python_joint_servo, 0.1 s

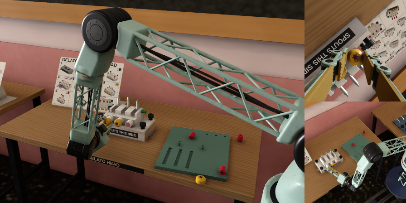R joints 7 68 100 -108 73 39, 871 -408 85, 24 -95 -22, 66 0 76, 38. Torso joints 229. Base. Camera 206 712 765, 32 -86 -40, -93 -36 2
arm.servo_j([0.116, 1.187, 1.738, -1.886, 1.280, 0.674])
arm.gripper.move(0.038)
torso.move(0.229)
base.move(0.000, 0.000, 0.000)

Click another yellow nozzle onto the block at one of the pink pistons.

arm.servo_j([0.123, 1.186, 1.739, -1.895, 1.277, 0.683])
arm.gripper.move(0.029)
